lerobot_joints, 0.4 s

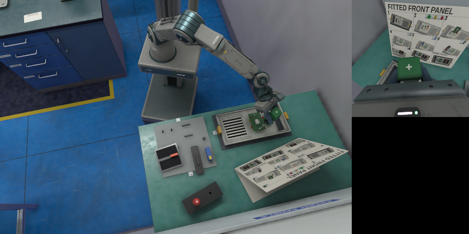R joints -38 40 35 89 -75 24 -115, 428 618 224, 42 57 -70, 81 -59 0, 42. Torso joints 543. Base. Camera 878 272 1176, -36 -10 -93, -19 98 -3
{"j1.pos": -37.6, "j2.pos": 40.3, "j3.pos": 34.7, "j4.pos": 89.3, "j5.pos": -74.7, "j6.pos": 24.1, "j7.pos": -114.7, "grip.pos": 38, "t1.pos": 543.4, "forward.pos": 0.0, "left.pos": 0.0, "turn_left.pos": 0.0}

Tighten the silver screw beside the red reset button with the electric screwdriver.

{"j1.pos": -37.9, "j2.pos": 40.3, "j3.pos": 34.6, "j4.pos": 89.4, "j5.pos": -75.1, "j6.pos": 24.0, "j7.pos": -114.3, "grip.pos": 27, "t1.pos": 543.5, "forward.pos": 0.0, "left.pos": 0.0, "turn_left.pos": 0.0}
